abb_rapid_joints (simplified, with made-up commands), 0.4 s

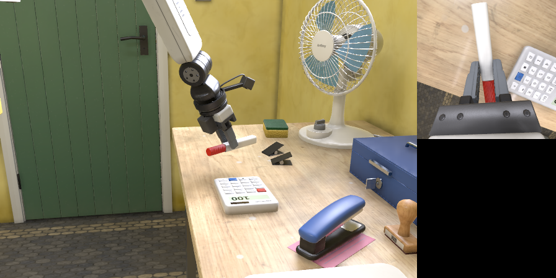R joints -22 51 101 -128 -1 -59, 603 207 75, 41 19 -89, 49 -87 4, 17. Camera 437 -625 352, 14 94 -30, 99 -14 0
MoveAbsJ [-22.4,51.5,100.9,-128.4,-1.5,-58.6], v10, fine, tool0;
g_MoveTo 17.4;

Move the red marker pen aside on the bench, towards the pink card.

MoveAbsJ [-16.1,55.4,90.2,-143.3,-11.3,-56.2], v150, fine, tool0;
g_MoveTo 7.6;
